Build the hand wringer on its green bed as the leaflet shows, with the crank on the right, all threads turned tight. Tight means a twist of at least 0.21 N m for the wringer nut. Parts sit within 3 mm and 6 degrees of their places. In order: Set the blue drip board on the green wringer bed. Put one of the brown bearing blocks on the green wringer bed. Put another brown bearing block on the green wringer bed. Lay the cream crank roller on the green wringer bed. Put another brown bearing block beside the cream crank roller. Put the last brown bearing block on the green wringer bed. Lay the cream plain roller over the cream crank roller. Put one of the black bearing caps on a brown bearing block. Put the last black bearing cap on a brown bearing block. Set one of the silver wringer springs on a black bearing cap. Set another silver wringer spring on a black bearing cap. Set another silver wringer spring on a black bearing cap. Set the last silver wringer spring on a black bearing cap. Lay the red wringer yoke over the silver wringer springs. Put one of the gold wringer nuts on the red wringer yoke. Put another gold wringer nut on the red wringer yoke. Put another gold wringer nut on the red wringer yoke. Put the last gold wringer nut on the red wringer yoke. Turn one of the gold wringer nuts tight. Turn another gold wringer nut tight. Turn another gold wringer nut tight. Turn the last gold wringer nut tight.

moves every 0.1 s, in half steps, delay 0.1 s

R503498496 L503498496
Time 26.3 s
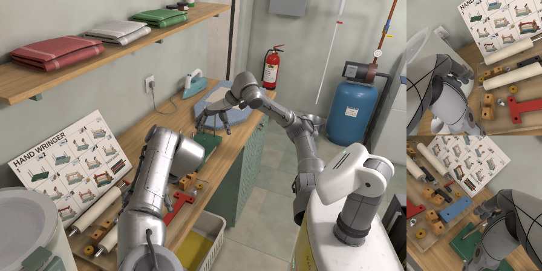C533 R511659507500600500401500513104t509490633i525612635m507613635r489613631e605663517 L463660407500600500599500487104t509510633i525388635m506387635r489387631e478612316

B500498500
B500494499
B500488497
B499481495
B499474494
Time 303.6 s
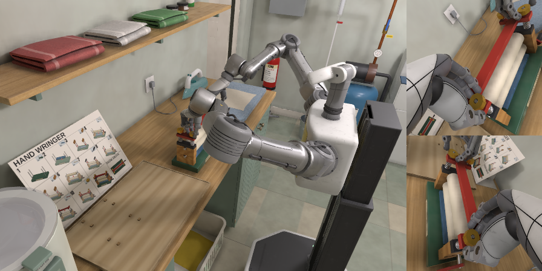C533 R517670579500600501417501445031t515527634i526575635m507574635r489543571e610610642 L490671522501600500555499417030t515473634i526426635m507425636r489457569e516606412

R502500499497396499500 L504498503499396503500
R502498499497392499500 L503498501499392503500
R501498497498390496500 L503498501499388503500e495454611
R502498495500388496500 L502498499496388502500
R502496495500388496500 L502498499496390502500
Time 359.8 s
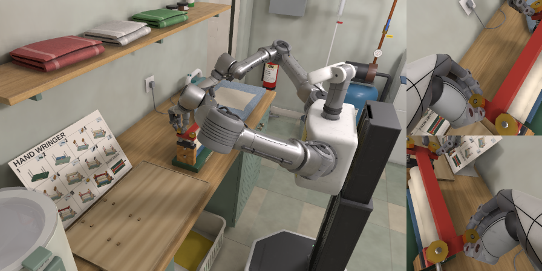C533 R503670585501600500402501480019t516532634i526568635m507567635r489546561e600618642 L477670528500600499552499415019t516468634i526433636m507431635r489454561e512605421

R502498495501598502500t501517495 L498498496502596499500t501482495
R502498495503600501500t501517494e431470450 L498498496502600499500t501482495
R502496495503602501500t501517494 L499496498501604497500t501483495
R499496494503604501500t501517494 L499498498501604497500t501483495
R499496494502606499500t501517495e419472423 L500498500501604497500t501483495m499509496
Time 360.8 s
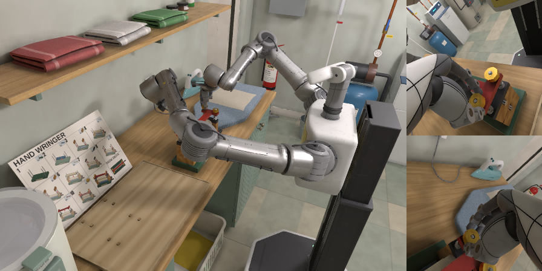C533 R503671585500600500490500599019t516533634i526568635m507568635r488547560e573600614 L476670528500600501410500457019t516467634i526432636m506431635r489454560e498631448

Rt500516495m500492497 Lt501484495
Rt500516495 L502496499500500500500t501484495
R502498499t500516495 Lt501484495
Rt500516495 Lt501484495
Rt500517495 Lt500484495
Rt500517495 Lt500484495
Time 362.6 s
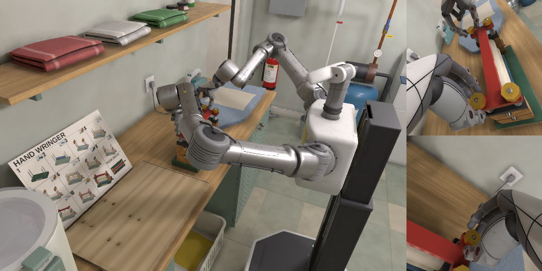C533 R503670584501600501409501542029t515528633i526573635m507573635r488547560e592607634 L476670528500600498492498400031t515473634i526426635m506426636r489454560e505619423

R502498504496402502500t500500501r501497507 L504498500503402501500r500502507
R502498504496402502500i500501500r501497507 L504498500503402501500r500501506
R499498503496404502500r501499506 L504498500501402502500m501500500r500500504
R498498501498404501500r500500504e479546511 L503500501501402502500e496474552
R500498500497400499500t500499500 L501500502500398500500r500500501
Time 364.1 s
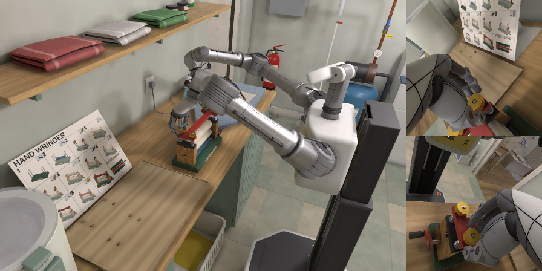C533 R503670585500600499544500410031t515527634i526574635m507574635r489544571e571631629 L476670529500600501570499572031t515473634i526425635m507426636r489456571e513597462

R502498499502500499500
Rt500501500i500499500 Lt500499500i499501500m500502500
Rt501504500i500496500m500496500 Lt501496500i499504500m500505500
Rt501507500i500492500m500493500 Lt501492500i500508500m500508500
R503498496500502500500t502510500i500490500m500490500 L501498497500502500500t502490500i500510500m500506500
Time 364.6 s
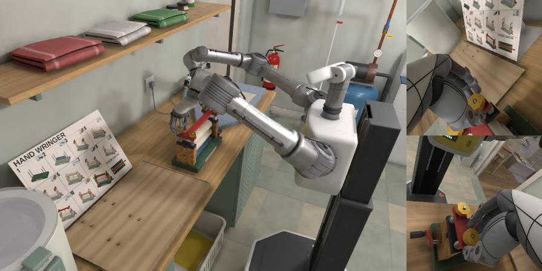C533 R503670585500600500545500411029t515528634i526573635m507574635r489544571e570631628 L476670529500600500569500572028t515472634i525426635m507428636r489456571e513597462

R503498496500504500500t501503500i500497500m500496500 Lt500499500i500500499m499502499
R502500499500506500500t500504499i499498499m500500499 L502498499500506500500t500494497i499500498m499504497r500500498
R502500499500510500500t501512496i498495498m500497498r500500497 L502500499500510500500t501489496i499501498m499506496r500500497
R502500499500526500500t502518494i498491497m500493497 L504498498500526500500t501489496i499503499m500506497r500500497
R504498498500546500500t501517494r500500497e534488525 L503498496500546500500t501489497i499504500m500507498r500500497
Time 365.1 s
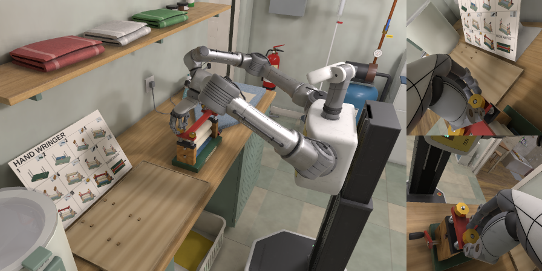C533 R503670585500600500541500409021t515532634i526569636m507569635r489544570e571631629 L476670529500600500572500569021t516468634i525431634m506430635r489456569e513597461

R504498498501572502500t501518495i498489497m499491497r500500497 L501496497500572500500t500489497r500500497
R504498498501596502500t501518495r500500497 L501496497500596500500t500488497i500505499m500508498r500500497e490514408
R504498498501612502500t501518495r500500497 L503498496502610499500t500486496m500508497r500499497
R504498498499616503500t501518494i499490497m500493497r500501497e589458537 L502498495502614499500t501483495i499505498m500509496r500499497e492534385
R504498498499612503500t501518494r500501497 L500498496503612501500t500484495r500499497
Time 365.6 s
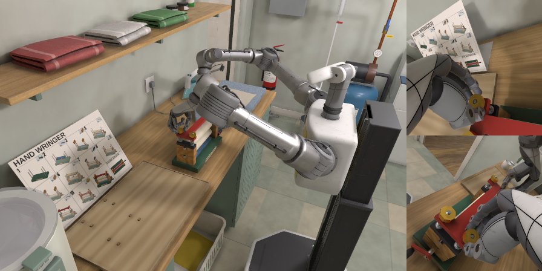C533 R503670585501600502474502403019t516532634i525569636m506568635r489544565e587625639 L477670529500600499600500509019t516467633i526432635m506431635r489456565e511600443

R504498498499604503500t501518494r500501497 L500498496504606500500t500484495r500499497e502536409
R503498496499600503500t501518494r500501498 L500498496504602498500t500484495m500509497
R503498496499600503500t501518494r500501498 L498496496502600499500t500484495r500499499
R503498496500600504500t501518494r500501499 L498496496502598499500t500484495r500499499
R503498496502598504500t501518494r500501499e479478482 L498496496504596498500t500484496e484544483
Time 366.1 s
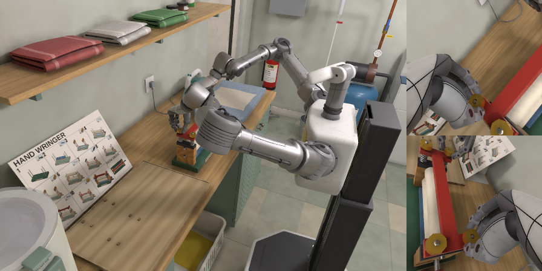C533 R503671585502600500407502464019t516532634i526568636m506568635r489545561e601614641 L477671528500600498565499424019t516467633i525432634m506431635r489455561e511607422

R502498495501596502500t501518495 L496498497504596498500t500484495e465578498
R500498496501602502500t501518495 L496498497502602499500t500484495
R500498496503610501500t501518495 L496498497502610499500t499484495
R500498496503614501500t501518494e414464426 L497496499501614497500t499485495
R498498496502614499500t501518494 L498498501501616497500t499485495i499506498
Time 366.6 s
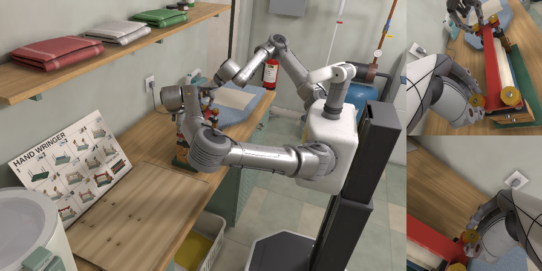C533 R503671585500600499414501551019t516532634i526568636m506568635r489546560e591608633 L476671528499600499481499402019t516467634i525431634m506431636r489454560e504623424

R498498496502614499500t501518494e414470410 L499496503499616498500t499485495i499507498
R498498496504614498500t501519494e420470404 L499498503499614498500t499486495m500510496e479524633
R500496496504594498500t501519494m500493498e442460406 L501498502499594498500t498486496
R501496497504566498500t501519494e464456418 L501496502499566498500t498486496
R501496497502536499500t501518494 L503496501497536499500t498486496
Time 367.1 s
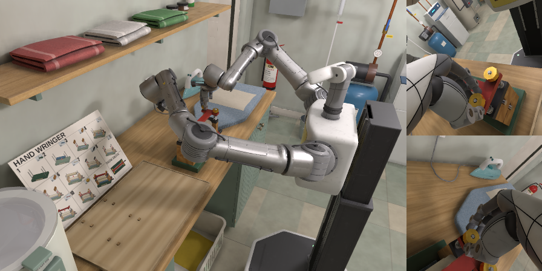C533 R503671585500600499494501600019t516532634i526568635m506568635r489546560e573599613 L476671528500600501408500460019t516466633i526430635m506430636r489454560e498632449

R499496498503516501500t501518494 Lt498486496
Rt501518495m500492497 Lt498486495
Rt501518495 Lt498486495
R502498499t501518495 Lt498486495
Rt501518495 Lt498486496
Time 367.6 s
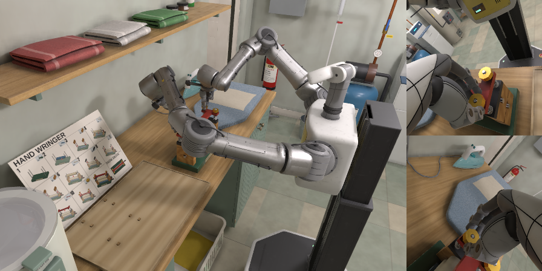C533 R503671585500600500510500599020t516532634i526568636m507568635r489546560e571595607 L476671528500600500403500475019t516466633i525431635m506430636r489454560e498632455

Rt501518494 Lt498486496
Rt501518494 Lt497486496
R502498499t501518494 Lt497486496
Rt500518495 L503496501500502500500t497486496
Rt500518495 Lt497486495
Rt500518495 Lt497486495
Rt500518494 Lt497486495
R502498499500494500500t500510497i499494498m500496498 L503498501500494500500t498492498i499504499m500506498
R500498500500484500500t500501500i500499500m500499500 L503498501500484500500t500499500i500501500m500501500
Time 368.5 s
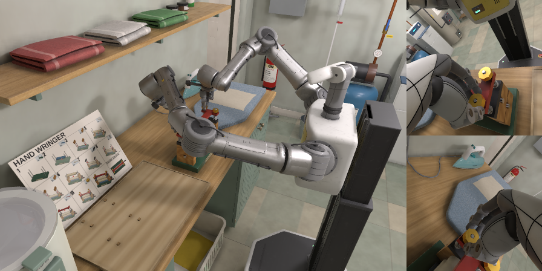C533 R503671585500600501510499600019t516533634i526568636m507568635r489546560e571595607 L476671528500600500403500475019t516466633i525431635m506430636r489454560e498632455

R500498500500466500500t500499500i500501500m500501500 L502498499500466500500t500501500i500499500m500499500
R500498500500442500500 L502498499500442500500
R502500499500422500500t500499500i500501500m500501500 L502498499500420500500t500501500i500499500m500499500e506488420
R504500498498404501500i500501500m500501500 L504498498500402500500m500498500
R504498500498394501500t499496500i500504500m500504500e568528582 L505496497501394502500t500503500i500498500m500497500
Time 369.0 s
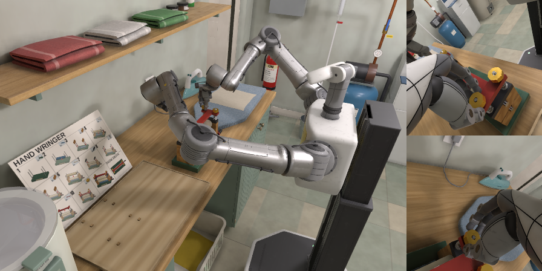C533 R503671585501600501464499593024t515530634i526570636m507571636r489546560e577596614 L476671528500600499425499434023t515468634i526428635m506429636r489454560e498631444

R505498502498390501500 L505496497503390501500
R505498502498392501500 L504496498503390501500i499498500e537448420
R504500503498394501500i500502500r500498504 L504498500503394501500m500499500r500500501
R502500504498398501500i499501500r500497507e560532550 L504498500503400501500t500501500r500502505
R502500504497400499500r500498508 L504498500504402503500t500502500r500501506
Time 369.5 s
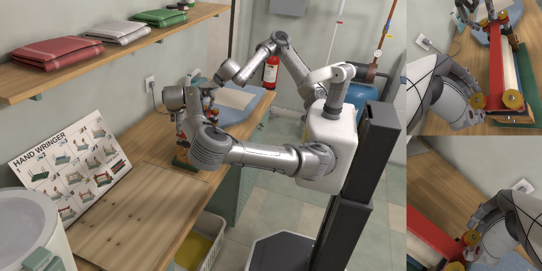C533 R503671584501600502403501524031t515527634i526574636m507574636r489545562e595604633 L476670528501600498511498401028t515471634i525426635m506426636r489454561e506619422

R501498502496400500500r500499506 L504498500504400503500i501500500r500501506
R501498502496402502500t500501500r500500504 L504498500501400502500r500501506
R499496503496404502500r500500503e486552521 L503500501501402502500r500501505
R498498501497400499500e460576519 L503500501499400503500
R502500499496394497500 L503500501499394503500t500500501e494466587
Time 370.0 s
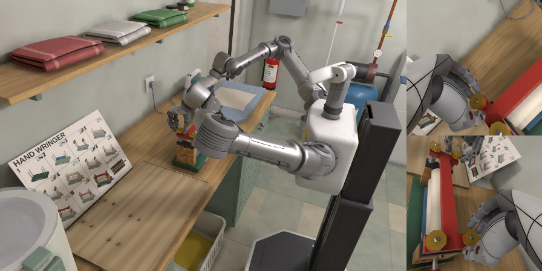C533 R503670585500600502420501441031t515527634i525575636m507574636r489544571e602611640 L476670528501600500583499445030t515472633i526426635m506426636r489456570e509610423

R501500497496390497500 L501498502498390501500
R503496496499388498500 L503496501498388501500
R502498495499390498500 L502498499496390502500e503474618
R502498495498390496500 L502498499496390502500
R502498495500408496500 L502496499496408502500
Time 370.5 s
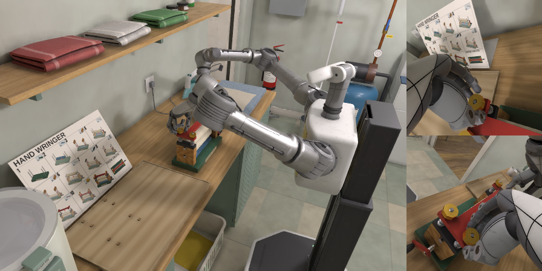C533 R503671586498600501503501400031t515527634i525575636m507574636r489544571e584626637 L476671529501600501593499537030t515473634i526426635m506426636r489456571e509602447

R502498495501432497500e433512449 L504496498496432500500e510490576
R503498494501462497500 L504496495496462500500
L505496497498484501500
hold
hold
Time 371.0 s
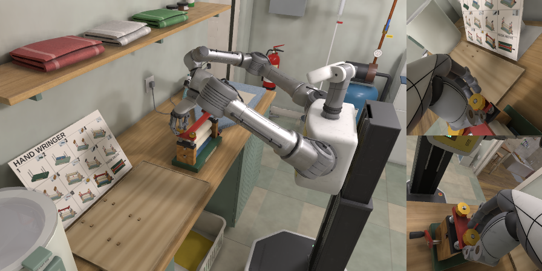C533 R503671585499600500544500410031t515527634i525575636m507574636r489544571e571630629 L476670529500600500569500572030t515472634i526426635m506426636r489456571e511599461

hold
hold
hold
R501498497 L501498497e503498505
hold
L501498497
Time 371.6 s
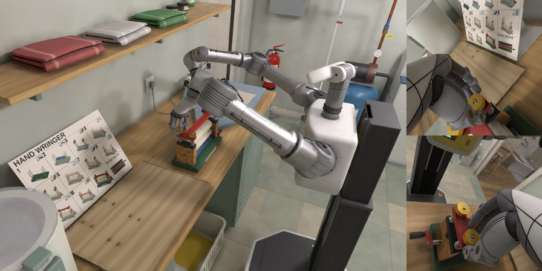C533 R503671585500600500544500410031t515527634i525575636m507574636r489544571e571630628 L476671529500600500569500572030t515472634i526426635m506426636r489456571e511599462

hold
hold
Rt500503500i500497500m500497500 Lt501497500i500501501m501504500
Rt501506500i500493500m500494500 L504498498500502500500t501494500i500505501m501507500
Rt501509500i500493500m500491500 Li500508500
R501496497500504500500t501504500i500496500m500494500 L503498496500504500500t500500499m500506500
